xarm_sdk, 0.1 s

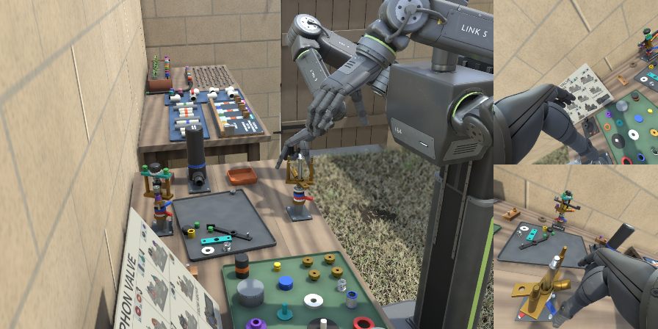R 435 -100 984, 14 25 -96, 87 -50 0, 61, tips 12 -11 103, 13 90 104, 5 37 62, -9 33 56, -18 33 50. L 542 341 1269, 0 0 -100, -100 0 0, 81, tips 13 10 103, 18 -89 104, 3 -90 105, -11 -90 102, -24 -88 86. Base. Camera 901 1000 1522, -26 -88 -40, -96 29 -3
right.set_servo_cartesian([435.2, -100.4, 983.8, 179.9, -16.6, 60.3])
right.set_gripper_position(647)
right.move_thumb(12.5, -10.9, 102.8)
right.move_index(12.8, 89.5, 103.6)
right.move_middle(4.7, 36.5, 62.4)
right.move_ring(-8.5, 33.5, 55.6)
right.move_little(-18.0, 32.6, 50.2)
left.set_servo_cartesian([542.5, 340.5, 1268.5, 179.8, 0.0, -90.0])
left.set_gripper_position(850)
left.move_thumb(12.6, 10.3, 103.3)
left.move_index(17.7, -89.0, 104.3)
left.move_middle(3.3, -89.5, 105.3)
left.move_ring(-10.5, -90.1, 102.1)
left.move_little(-23.6, -87.9, 85.7)
base.move(0.0, 0.0, 0.0)

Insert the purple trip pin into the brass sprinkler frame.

right.set_servo_cartesian([447.6, -112.5, 997.2, 180.3, -14.8, 59.2])
right.set_gripper_position(531)
right.move_thumb(12.5, -0.9, 104.8)
right.move_index(12.8, 81.5, 105.6)
right.move_middle(4.7, 36.5, 62.3)
right.move_ring(-7.9, 33.6, 55.4)
right.move_little(-17.4, 32.4, 49.9)
left.set_servo_cartesian([542.4, 340.3, 1268.7, 179.9, 0.1, -90.0])
base.move(0.0, 0.1, 0.0)
